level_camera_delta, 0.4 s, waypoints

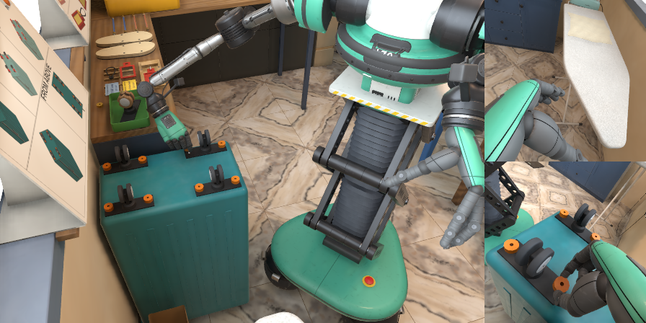R -194 821 961, 21 97 14, 55 0 -84, 11, tips 15 28 124, 15 62 125, 7 45 63, -10 43 56, -22 42 51. L 260 458 381, -67 70 -23, -51 -21 84, 96, tips 15 12 123, 21 -106 124, 4 -106 125, -13 -107 122, -28 -104 102. Base. Camera 1568, -1 68 73, 100 2 0

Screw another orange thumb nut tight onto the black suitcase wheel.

R501502501500500500489t502514496i502487496m500500500r500499500l501499501 L500500500 B500500500
